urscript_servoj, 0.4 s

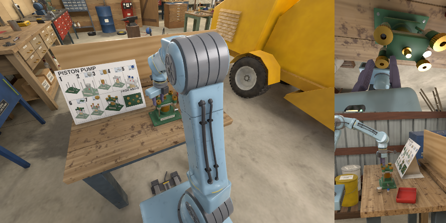R joints -8 18 -13 101 -16 72 133, 521 -19 154, 0 0 -100, 34 -94 0, 37. Torso joints 381. Base. Camera 16 153 573, 67 -28 -69, -38 -92 0
servoj([-0.1381, 0.3097, -0.2263, 1.7684, -0.2740, 1.2561, 2.3300])
rq_move(125)
set_torso([0.381])
set_base([0.000, 0.000, 0.0000])

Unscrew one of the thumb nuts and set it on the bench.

servoj([-0.2427, 0.2907, -0.3569, 1.8089, -0.2260, 1.2401, 2.9345])
set_base([0.000, 0.000, -0.0001])
